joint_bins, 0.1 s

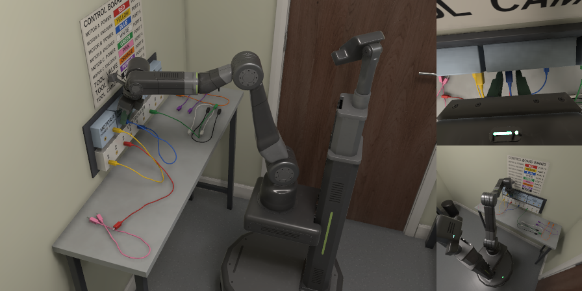R joints -20 27 61 -7 74 21, 641 111 216, 33 -1 -94, -1 -100 0, 25. Torso joints 274. Base. Camera -85 1382 1177, 22 -77 -60, -96 -29 1

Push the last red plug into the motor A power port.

127 125 124 129 134 126 58 128 128 128 128
